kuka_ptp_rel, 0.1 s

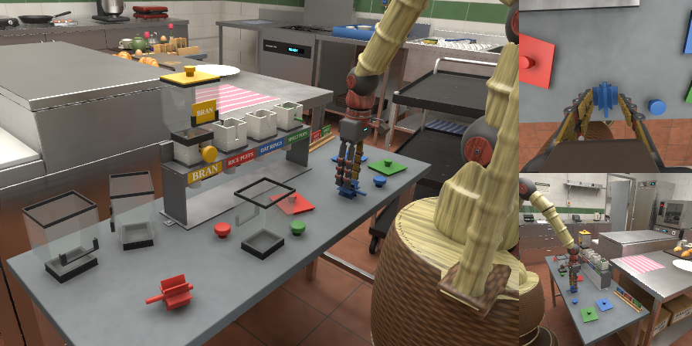R joints 17 -4 40 114 0 30 -21, 406 -113 63, -1 0 -100, 7 -100 0, 53. Torso joints 110. Base. Camera -149 815 566, 64 -64 -43, -70 -72 3

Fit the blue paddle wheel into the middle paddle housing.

GRIP(26.3)
